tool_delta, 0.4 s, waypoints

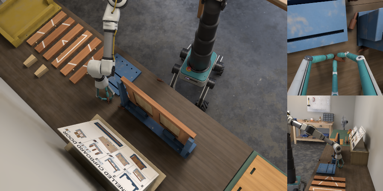R -337 1441 560, 3 98 -21, 14 -21 -97, 15, tips 0 -11 200, 13 7 201, -13 7 201. Base. Camera 2255, -7 93 36, 100 8 0

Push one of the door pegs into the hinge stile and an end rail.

R500501493500500500486t500499500i496499499m504499500 B500500500
